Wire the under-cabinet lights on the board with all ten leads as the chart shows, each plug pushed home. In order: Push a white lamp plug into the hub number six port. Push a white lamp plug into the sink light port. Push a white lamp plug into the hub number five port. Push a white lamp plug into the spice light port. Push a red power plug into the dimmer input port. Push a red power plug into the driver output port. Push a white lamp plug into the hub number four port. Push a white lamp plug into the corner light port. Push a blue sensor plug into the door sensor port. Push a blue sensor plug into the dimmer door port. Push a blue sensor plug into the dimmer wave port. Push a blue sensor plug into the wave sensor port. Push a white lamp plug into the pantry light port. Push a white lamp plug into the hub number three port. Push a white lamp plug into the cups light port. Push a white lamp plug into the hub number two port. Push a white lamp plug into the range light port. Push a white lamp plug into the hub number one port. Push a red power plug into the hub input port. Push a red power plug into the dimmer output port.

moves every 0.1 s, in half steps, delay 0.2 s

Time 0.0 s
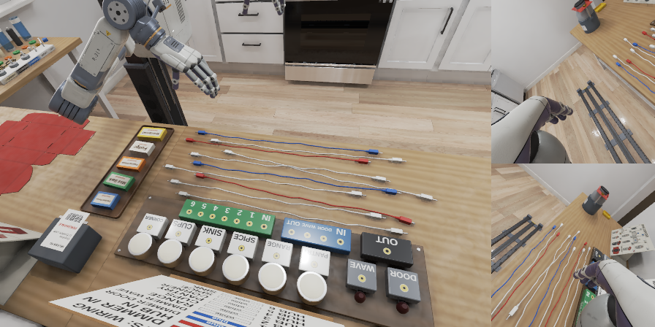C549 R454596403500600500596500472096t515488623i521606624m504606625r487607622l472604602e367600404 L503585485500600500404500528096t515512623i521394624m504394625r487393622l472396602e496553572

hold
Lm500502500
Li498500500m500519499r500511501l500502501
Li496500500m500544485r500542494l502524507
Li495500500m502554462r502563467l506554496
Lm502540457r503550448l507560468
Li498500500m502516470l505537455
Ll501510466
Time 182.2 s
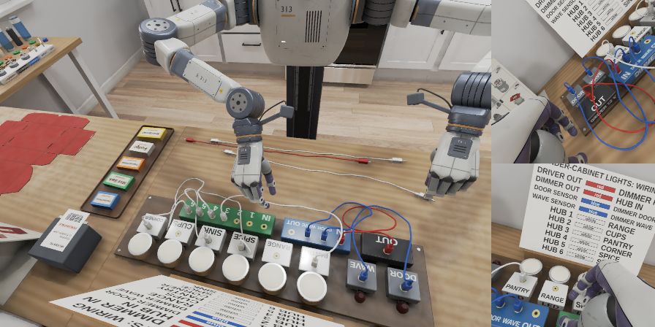C549 R495634341531593479459494409013t515527624i515567625m506543574r490540566l479539560e432576429 L589637339502600494547504588014t515474624i515433625m506456574r490460566l479461560e660587419

R456502611519500530500e469458537 L536532539490508477500
R456502609519500530500e475458534 L536534539490506477500
R456506609519500530500e479464532 L538534541490508477500
R456512609519498532500e481472530 L536534539490508477500
R458522606519500530500e482480526 L529528531490506481500
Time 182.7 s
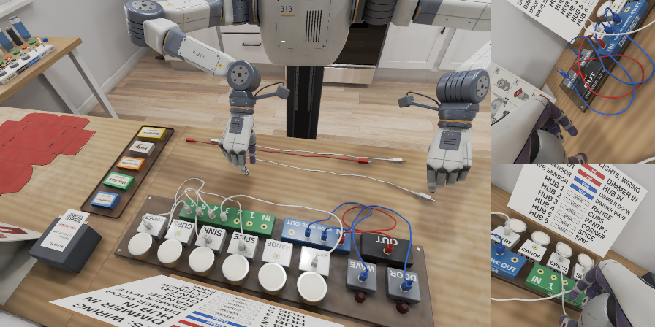C549 R484634366507599492460495408013t515527624i515567625m506543574r490540566l479539560e424567438 L598644348520597485552502585014t515474624i515433625m506456574r490460566l479461560e665587427

R457532604519500530500e486490519 L520520522495504486500
R459542602517500529500e489498513 L511512511497502492500
R459546600517500529500e491502509
R459548600517500529500e494506505
R461546596517500527500e494510503 L500500500
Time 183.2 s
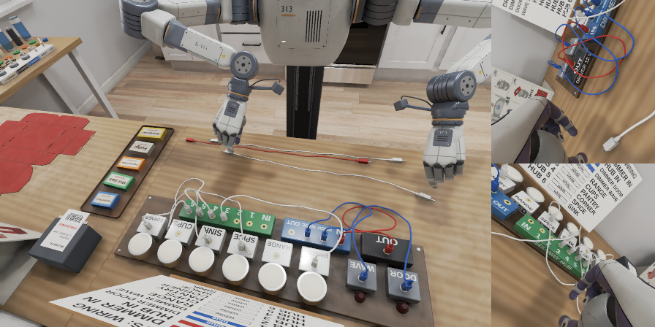C549 R473640391483599504462498408013t515527624i515567625m506543574r490540566l479539560e419563444 L604649353531593479556500583014t515474624i515433625m506456574r490460566l479461560e667587432

R467538579514500523500e498510498
R477528558509500515500
R489516531505500510500
R495506513
hold
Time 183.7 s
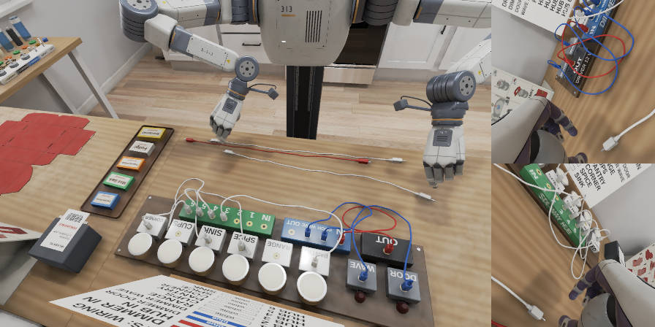C549 R464649411466593514462500408013t515527624i515567625m506543574r490540566l479539560e418565444 L604649354531593479556500583014t515474624i515433625m506456574r490460566l479461560e667587432

hold
hold
R502512498505500508500 L498512502495500492500
R504524498508500517500 L496526502489502485500
R508538497513500527500 L494540505484502477500
R508542495515500531500 L494544503479502474500
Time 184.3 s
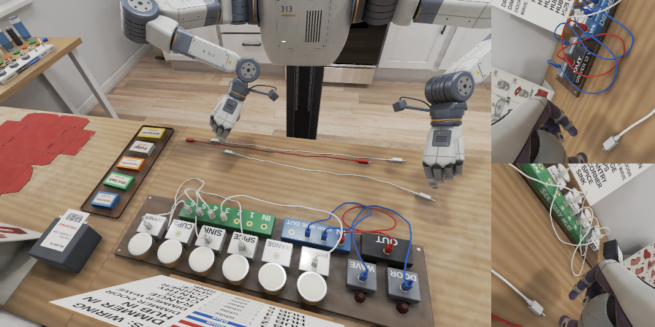C549 R464650411463592515462500408013t515527624i515567625m506543574r490540566l479539560e419565444 L604650354534591478556500583014t515474624i515433625m506456574r490460566l479461560e667587432

R510546497515498535500 L492546505479502470500
R508544497515498535500e576534435 L492546505479502470500
R508542497513498531500e571534445 L492542505479504472500
R506538497511500527500e562534456 L494540505482502476500e475522466
R504538500508500517500 L496536502489502485500
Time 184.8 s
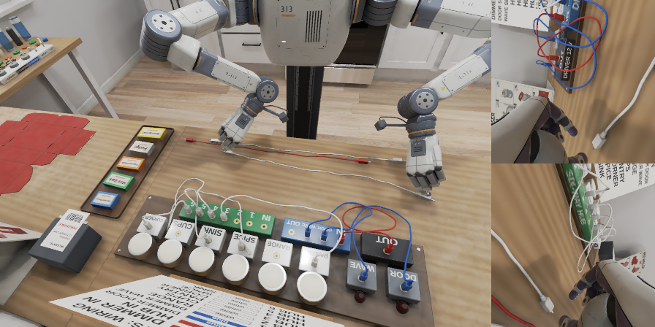C549 R465660410439575525462500407013t515527624i515567625m506543574r490540566l479539560e437574426 L603661354554575462558500582014t515474624i515433625m506456574r490460566l479461560e662594424

R502536500 L498534500
R500530500 L500530502
R500522500 L500522502
R500512500 L500512500
R500508500 L500508500
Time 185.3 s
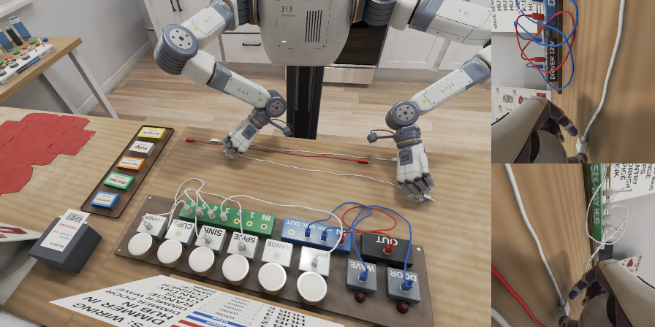C549 R465667410433569528462501407013t515527624i515567625m506543574r490540566l479539560e443580422 L602667354558570458558500581014t515474624i515433625m506456574r490460566l479461560e659597420

L500504500
hold
Lt501496499i501504499l500500499
Rt500503501i500495500 Lt501492498i501509498m500500497r500500497l501500497
Li501508498
Rt500504500i501494500 Lm500500497r500500497l501499497
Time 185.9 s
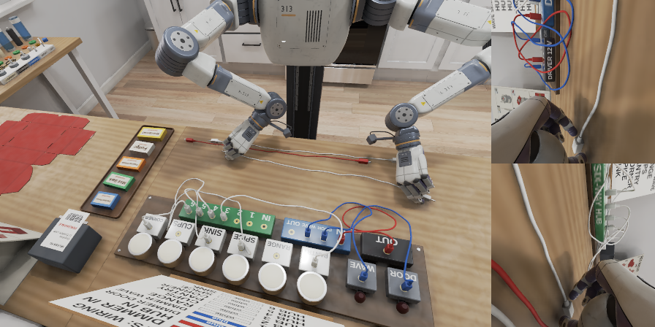C549 R465669410433569527462500407013t515527624i515567625m506543574r490540566l479539560e443581422 L602669354558570458558500581013t515473624i515433625m506456574r490460566l478461560e659597420

Rt501506500i501493500 Lt500497500i500502500m500500497r500500497l501499497
Rt500506500i501493500 Lm500500497
Rt500505500i501492499 Li500502500m500500497r500500497l500500498
Rt500506500i501491499 Lt500497499i500504499m500500497r500500497l500500498
Rt500504499i501493498 Lt500496499m500500497l500500498
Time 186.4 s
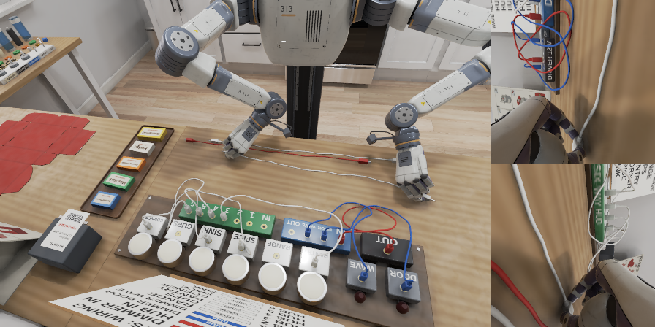C549 R465668410433569527462500407004t515533625i515561626m506543574r490540566l479539560e443581422 L602669354558570458558500581003t515466623i516440624m507456569r490460561l479460555e659597420

Rt501511496i502486495m500500498r500501498l500500498 Lm500500497r500499498l500499498
Rt502518493i504480492m500500497r500500497 Lm500500497
Rt502520492i504479491m500500497r500500497l501500497 Lm500499498r500499499
Rm500500497r500500497 Li501504499r499499499l500499499
Ri503478491m500500497r500500497l501501498 Lm500499499
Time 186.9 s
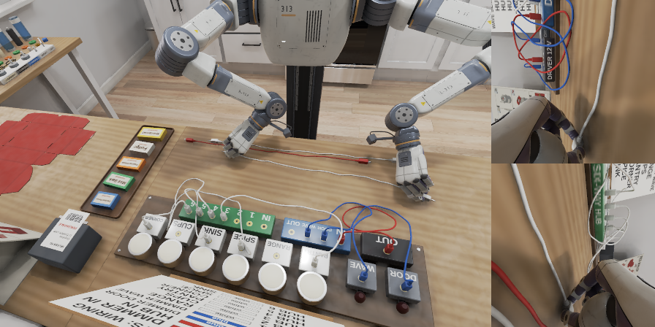C549 R465668410433569527462500407000t515536625i516558626m506543573r490540564l478539558e443581422 L602669354558570458558500581002t515466623i516441624m507456564r490459558l479459552e659597420

Rm500500497r500500497l501500498 Lr500499499
Rt503518493m500500497r500500497l500500498 Lr500499499
Rt503517494i503481493m500500497l500500498 Lt501495499i501505499
Rt503519493i504479491m500500497r500501497l500500498 Lt501496499i500504499
Rm500500497l500501498
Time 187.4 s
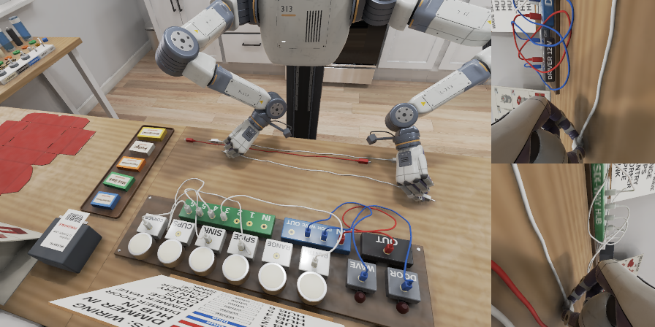C549 R465668410433569527462500407000t514536624i516558626m506543568r490540560l479540555e443581422 L602669354558570458558500581003t515466623i516441624m507455563r490458556l478458551e659597420

Rt503519493
Rm500501498r499501499l500501499 Lr500499500
hold
hold
Rt504519493m500501499r500501499l500501499
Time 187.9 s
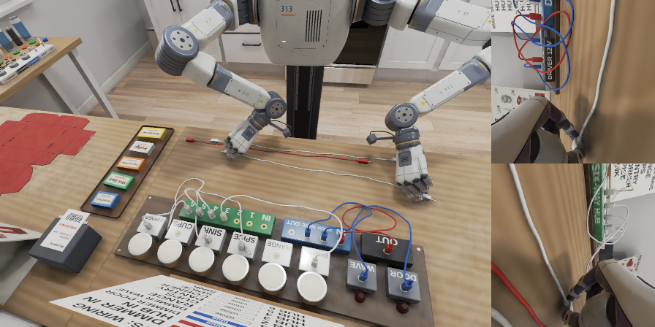C549 R465668410433569527462500407000t515536624i518558626m506544564r490541557l479541552e443581422 L602669354558570458558500581002t515465623i516441624m507455563r490457556l478458551e659597420

hold
L502502498
hold
hold
hold
Rt504515495i501482494r500501500
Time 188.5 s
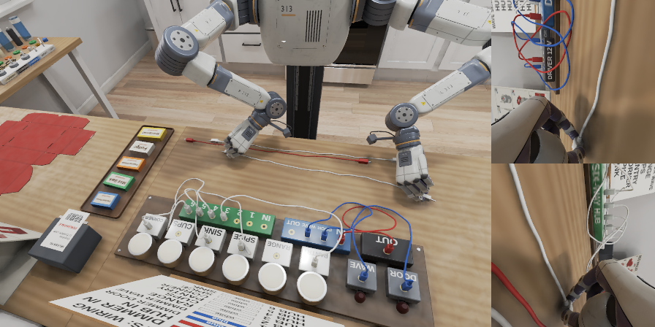C549 R465668410433569527462500407001t515536624i518558626m506545562r490542556l478542551e443581422 L603669354558570458558500581002t515465623i516441624m507455563r490457556l478458551e659597420

Rt502506498i500493498
Rt500499500i500501500r500499500
Rt499497500i501503500r500499500 Lt500494499i501506498
Rt499496500i501505500 Lt500492498i501508497
Ri501505500 Lt500496499i501505499
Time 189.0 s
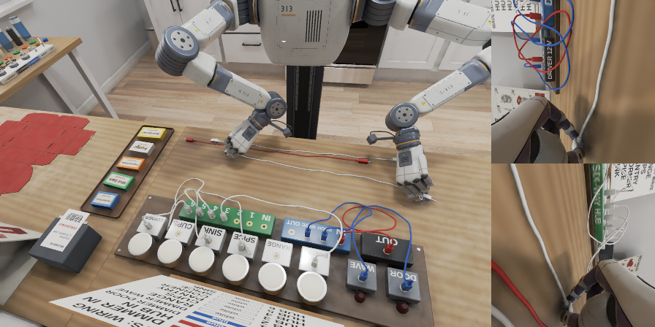C549 R465668410433569527462500407003t516534625i517559626m506545562r490542556l478542551e443581422 L603669354558570458558500581002t515465623i516441624m507455563r490457556l478458551e659597420

Lt501496499
Ri501505501
Ri501505501 L500502498t501493498i501507498
Ri501506501 Lt501491497i501509497
Ri501506501 Lt501493498i501507498r500500499
Ri501507502 Lt501495499i501505499
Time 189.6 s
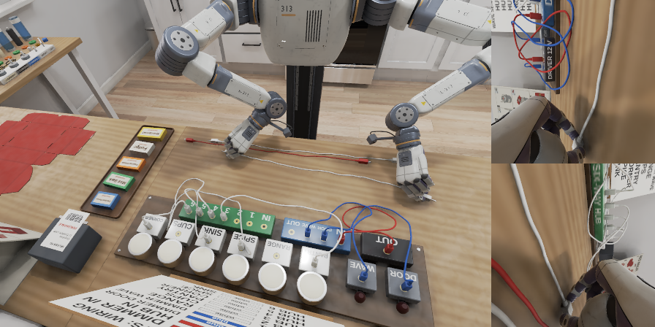C549 R465668411433569527462500407008t515530624i518561625m506545562r490542556l478542551e443581422 L603669354558570458558500581002t515465623i516441624m507455563r490457556l478458551e659597420

Rt500505500i498500501m500498512r500498510l501497509
Rt500506500i498497500 Li501506498
Ri498495500 Lt500492497i501507497
Rt500503500i500496500 Lt501490497i502509497
Rt501507498i501494498m500501500r500501500 Lt501488496i501510496
Rt502514495i502487495m500500497r500500497l500500498 Lt502487496i502512496
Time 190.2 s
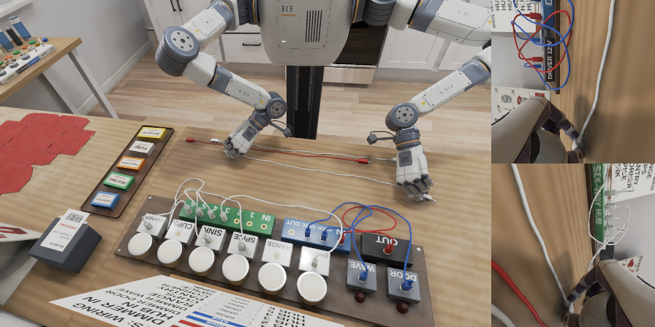C549 R466668410433569527462500407002t515534625i516560626m507543574r490540566l479539559e443581422 L603669354558570458558500581002t515466623i516442624m507455563r490457556l478459551e659597420

Rt502519492i503482492l501500497 Lt502489496i502511496
Rt502518493m500500497r500500497 Lt501491497i501509497
Rt502518493i503481492m500500497r500500497l501501497 Lt501489496i501510496
Rt502516495i503483494m500500497r500500497 Lt501487496i502512496
Rt502518494i503481493m500500497r500500497l500500498 Lt502485495i503514495
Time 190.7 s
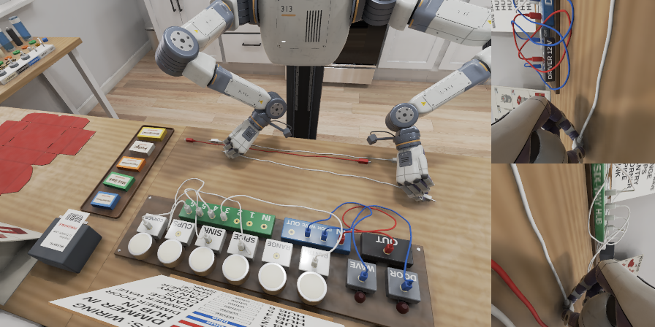C549 R465669410433569527462500407000t515536624i516559625m507544571r490540563l479539557e443581422 L603669354558570458558500581001t515465623i516442624m507455563r490457556l478459551e659597420

Rm500500497r500500497l500500498
Rm500500497l500500498 Lt502485495i502515494
Rm500500497r500501498l500501498 L500502500500500500500
hold
Rm500500497r499501499l500501499 Lt502486496i502513496
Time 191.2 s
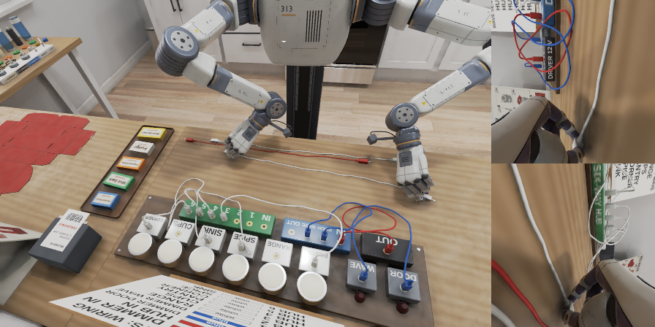C549 R465668410433569527462500407000t514536624i516559626m507544566r491540558l479540553e443581422 L603669354558570458558500581001t515465623i516442624m507455563r490457556l478459551e659597420

R500494500 L498490500t501494499i501506499m500500499
R504476500500500498500m500501498r500501499l500501499 L492464501502500504500t501495499i501505499
R508452497497500494500t502516495i503484494 L486430501505498510500i501506498m499500500
R516430495495500490500t501510497i502489496r500501499l500501499e483446514 L478400506510496519500t501493498i501508498m500500501
R520418494495500486500t501508498i501491497r499501499e478436520 L471390509513494527500
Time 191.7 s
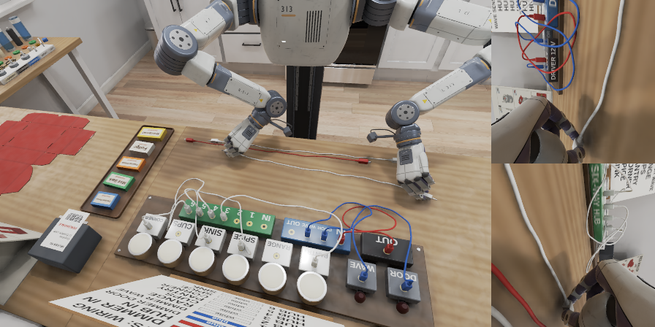C549 R466666410434570527462501407000t514536624i516558626m507545563r490541557l478541552e443580422 L602665354557571459558500581002t515465624i516441625m507455562r490457556l478459551e660597421

R523414492494498480500r499501499e471434529 L465392509515494533500
R523416492492498477500e463442536 L454404506517494537500
R521422490489498473500t501509497r500501500e458448542 L442416505519494536500
R515432491489500471500e454458546 L428432505520492538500
R503444488491498471500 L416446504520492538500
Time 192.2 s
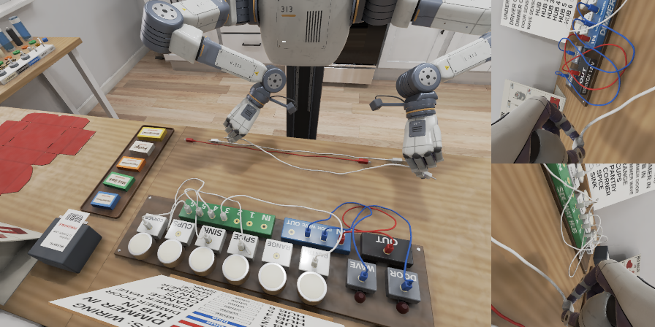C549 R471648409445580523464501407002t514535625i516559626m507545562r490542556l478542551e437567428 L593642356540586469554505584002t515465624i516441625m507455563r490457556l478459551e663589424

R491456485491498473500 L408452501520492538500
R480466482489498473500 L404454501519494536500
R472474482489498471500 L402456501520494538500e459490452
R468478481489498471500 L402458501520494538500e458490454
R466480481489498471500 L398462503517494537500e453492452
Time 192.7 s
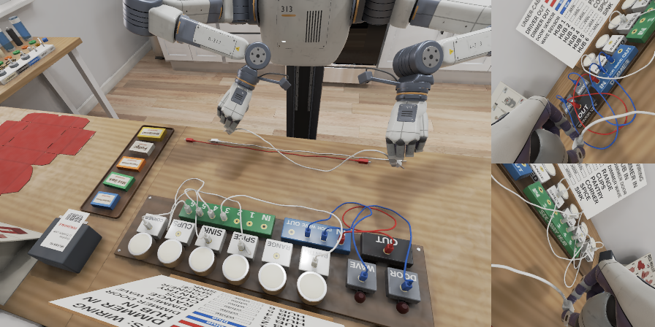C549 R471636404466593514465502406002t514535624i516559626m507545562r490543556l478542551e421560444 L569629357510599487546507588002t515465624i516441625m507455563r490457556l478459551e655586413

R466480481489498471500 L390470508517494535500
R466482481489498471500 L387482512515494533500
R466480481489500471500 L381490515515494529500
R466482481489500471500 L381496517513494527500
R466482481489498471500e467518575 L381498517512494525500
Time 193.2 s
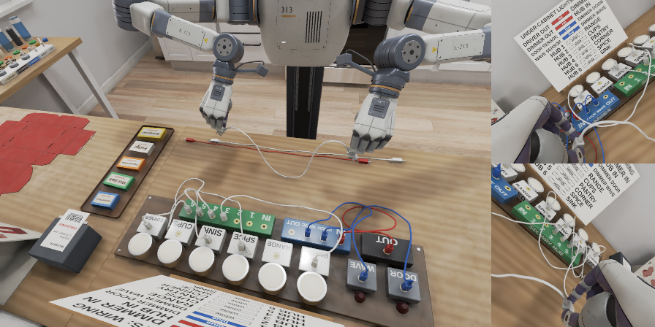C549 R464632400487599507467502406002t514535624i516559626m507545562r490543556l478542551e409563459 L546623359485599499540507591002t515465624i516441625m507455563r490457556l478459551e645586404

R466484481489498471500 L381500519512496525500
R466482481489498473500 L381500519512496525500e420520461
R466484481489498473500 L381500519510496525500e416522466
R466482481489498471500 L381500517511496527500e413520470
R466484481489498471500 L381502517512496525500
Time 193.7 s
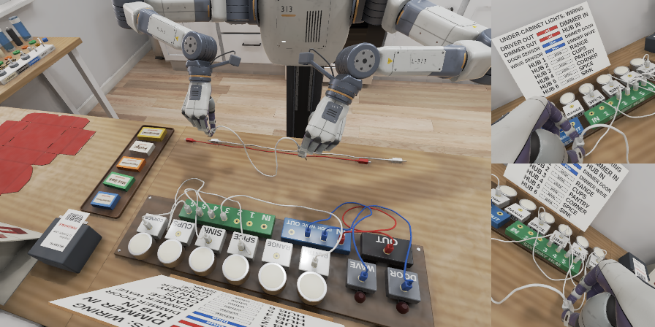C549 R458628395509600500469503405002t514535624i516559626m507545562r490543556l478542551e401568476 L517622363465593508536505593002t515465624i516441625m507455563r490457556l478459551e627590392

R466482481489498471500 L381500515512494525500t501492498i501509497
R466484479489498471500 L387504498512494525500t501493498i501508497
R466486475489500471500 L401514467510494525500t501492498i501509497
R463494465489500473500 L421524431510496523500t502490497i502510496e442534499
R461506447490500475500 L445532403510496521500t502488496i502512495e458526502
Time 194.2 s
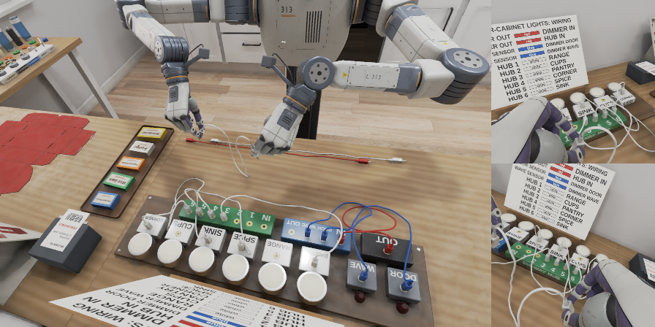C549 R451624390533594492471502404002t514535624i516559626m507545562r490543556l478542551e398574488 L488622365447583515531503595002t515465624i516442625m507455563r490457556l478459551e606597386

R462518433492498479500 L464540389508496519500t502486495i502513495
R465528427494498482500 L472554390505496516500t502484494i502515494
R469530425495500486500t502511497i502489497 L478572410505498514500t502482494i503517494
R469532425495500488500t502513496i502487496 L487596441503498508500t502483494
R471530430495500488500t502515495i502486495 L497604470500498504500i503517493e483546514
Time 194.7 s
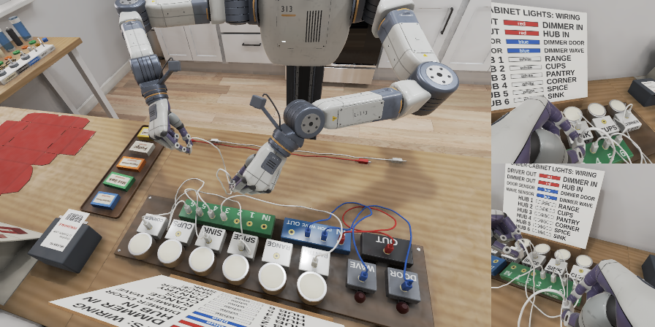C549 R442627375550586487472501404001t514535624i516559626m507545562r490543556l478542551e398577483 L475632342434572520529500596001t515464624i516442625m507455563r490457556l478459551e592605387

R477524446t502516494i503484493 L501590490
R487514465497500494500t502518494i503482493 L504558496
R492506483t503519493 L502530500t502488497i502512496
R498502496t502513495i502487495e502494496 Lt501493498i501507498
R500500500498502500500t502508498i502491497e500494500
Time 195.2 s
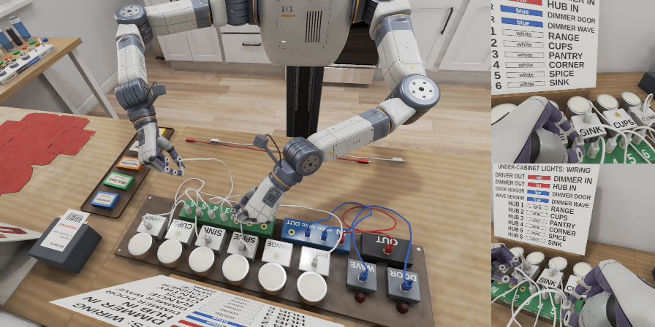C549 R438632363555582486473501404001t514536624i516558625m507545562r490543556l478542551e400580474 L475649338432571519528500596001t515464624i516442625m507455563r490457556l478459551e589613389

Re500496500
hold
hold
L502508500499500506500
L504514500497500510500
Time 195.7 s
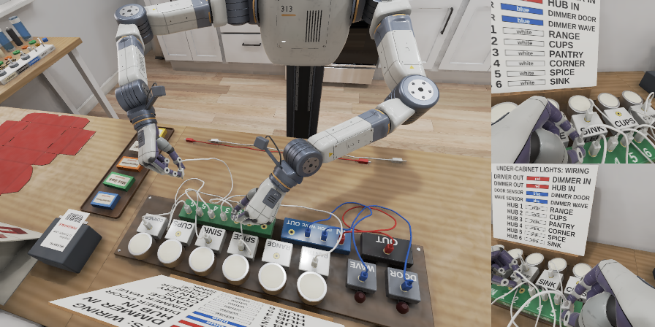C549 R438632363555582484472500404002t514535625i517558626m507545562r490543556l478542551e400579474 L475650338432571519528501596002t515465624i516441625m507455563r490457556l478459551e589613389

L504518500499500510500
L502512500
L500510498
L498508500
L498510500
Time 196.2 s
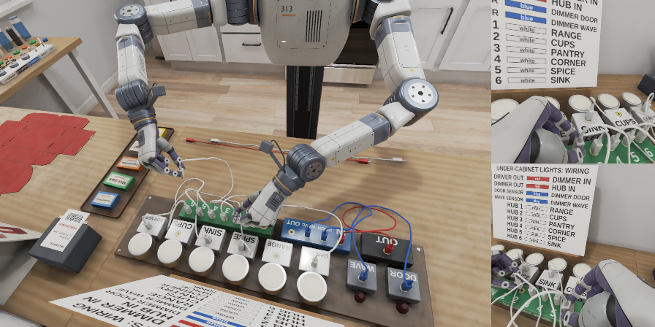C549 R438632363555582484472500404002t514535625i517558626m507545562r490543556l478542551e400579474 L475653338429568518528503596002t515465624i516441625m507455563r490457556l478459551e590616390

L500510502
R500500500 L500508500
hold
Lt500491497i502510496
L500504500t500489497i502512496
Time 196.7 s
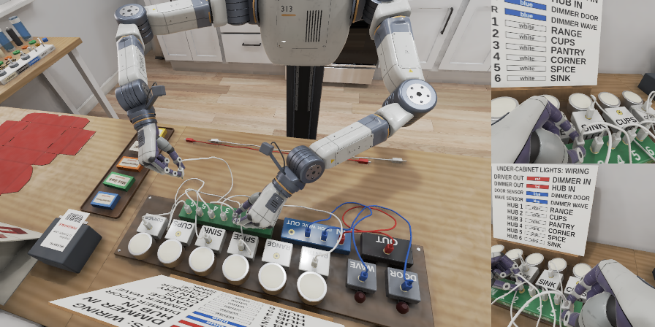C549 R438632363555582484472500404002t514535625i517558626m507545562r490543556l478542551e400579474 L475654338429568518528503596002t516465624i516441625m507455563r490457556l478459551e590617391

Lt500487496i502513495
L500506500t501480493i503519492
L500508500t501477490i504523489
L500514500t501477490
L500518500i504524489
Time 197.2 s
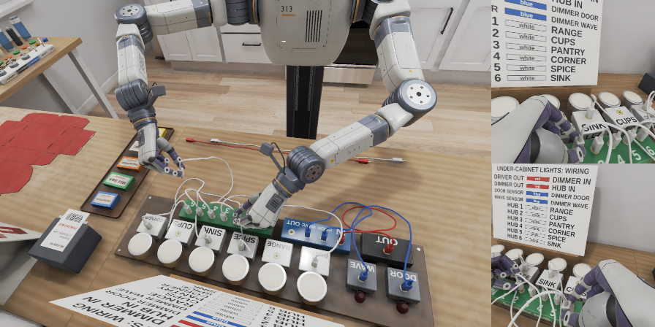C549 R438632363555582484472500404002t514535625i517558626m507545562r490543556l478542551e400579474 L475654338429568518528503596001t516464624i516442625m507455563r490457556l478459551e590617391

L500520500
L498520500
L498524498
L500526498
Rt503510497i501492497 L500524498
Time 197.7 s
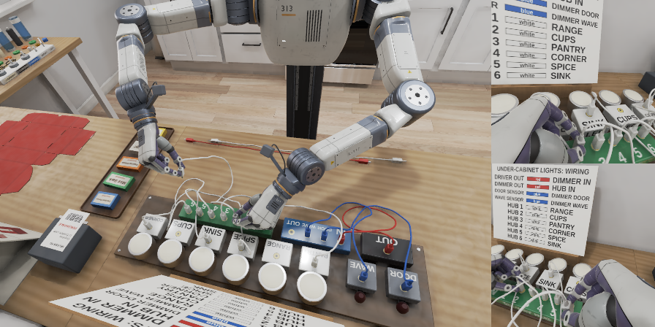C549 R438632363555582484472500404002t514535625i517558626m507545562r490543556l478542551e400579474 L475656338428567518528503596000t517464623i518442625m507455563r490457556l478459551e589619391

hold
hold
hold
R494500476500500498500 L500510500t501480492i502522490
R488500453497500494500 L500502500t500491497i500510496
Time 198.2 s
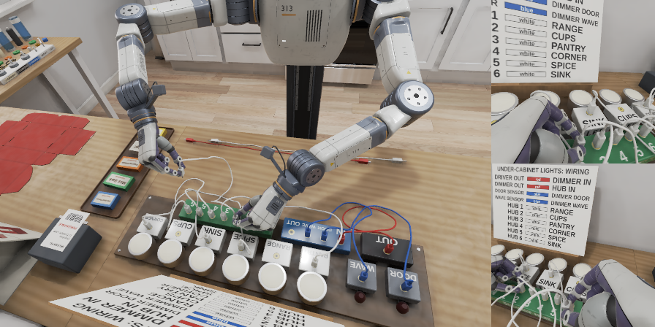C549 R438632363555582484472500404001t516536624i517559625m507545562r490543556l478542551e400579474 L475657338428567518528504596000t517464623i518442625m507455563r490457556l478459551e589619392

R483500425497500490500 L500500498t500501500i501500500
R480500411495500488500 Lt501503500i502498500
R479496404493500487500 Lt501504500i501496500
R479502406493500487500t501511497i501489497e541536418 L500498500t499506500i499493500m500501504r500501502l500501502
R482522415493500489500t501513496i501487496e547542419 L510488497t499506500i498494500m500502507r500502506l500502505e512490495
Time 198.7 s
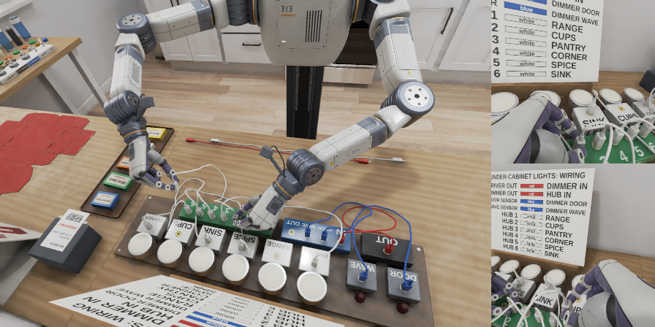C549 R435631349560578483473500404001t516536624i516559625m507545562r490543556l478542551e404583465 L475657338429568519528503596004t517467624i518440625m507455563r490457556l478459551e590619392

R485546429495500490500t502514495i502485495 L524472494t499504500i498496500m500502507r500501505l500501504e525480492
R490572455t502516494i503484494 L543442486i498499500m499500506r500501503
R496588478t502518493i503482493 L553420485500500498500t499501501m499499504r500500502l501501503
R497580494498502500500i503481492 L548398475497500492500m500500502r500500502
R498558500 L531396467497500486500m500500502r500500502l501501503
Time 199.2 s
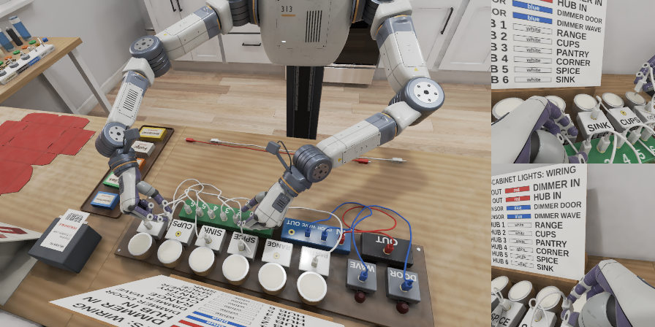C549 R432640333567572481473499404000t515536624i516559626m507545562r490543556l478542551e414594447 L480651337429568518527503596013t516473624i516433625m506457572r490459561l478460555e594616390

R498532500t501513496i502486495 L497418442496500478500r500500502
Rt501508497i501491497 L471454422497500472500r500500502
L459494429497500472500l500500501e395450492
R498502500 L469518449498500480500r500501501e416472500
L486520475497500490500r500501501
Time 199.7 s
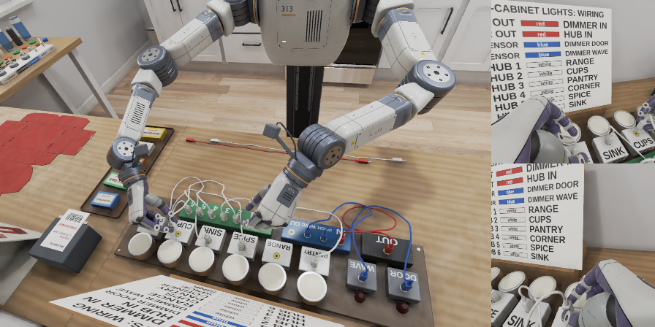C549 R432650332566572480473498404001t514535624i516558625m507545562r490543556l478542551e417602445 L483633325439578517528501596013t515473625i515433625m506457574r490459565l479461559e591602386

L497510490498500496500
hold
hold
hold
hold
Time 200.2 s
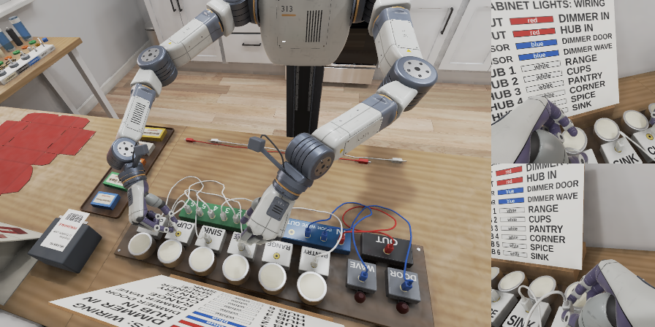C549 R432650332566572480473498404002t514535624i516558625m507545562r490543556l478542551e417602446 L481636320445582516528500596013t515473625i515433625m506457574r490460566l479461559e580599386

hold
R500506500504500498500 L500500500
R500512500506500497500
R500514500506500497500
R500512498
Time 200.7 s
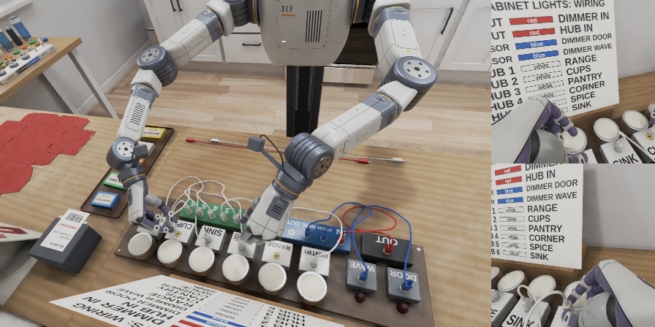C549 R432651333567572481473500404002t514535624i516558625m507545562r490543556l478542551e418602445 L480636320445582516528500596013t515473625i515433625m506457574r490460566l479461559e580599386

R500510500
R500510500
R498510500
R500510500
R500508500
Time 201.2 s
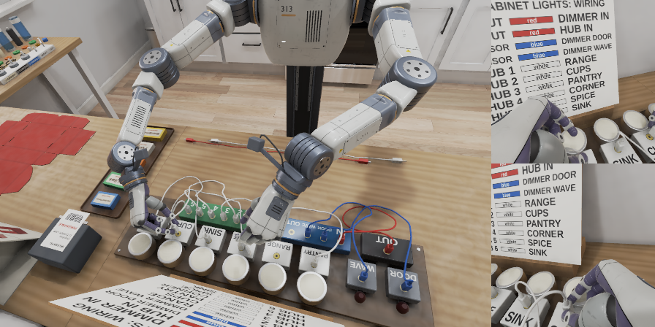C549 R432653333567572482473501404002t514535624i516558625m507545562r490543556l478542551e419603444 L480636320445582516528500596013t515473625i515433625m506457574r490460566l479461559e580599386

hold
Rt501510497
R500502500t502512497i502488496
Rt502514496i502487495
R500504500t502521493i503480492m500500501
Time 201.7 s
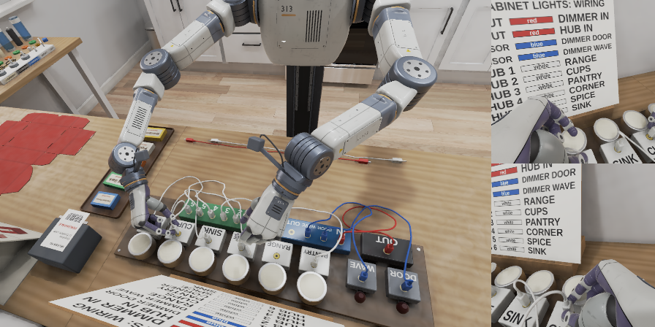C549 R432654332567572482473501404001t515535624i516558625m507545562r490543556l478542551e419604444 L480636320445582516528500596013t515473625i515433625m506457574r490460566l479461559e580599386

R500508498t503525490i504476489
R500512498t503526489i505475489
R502518498
R502520500m500500499
R502522500
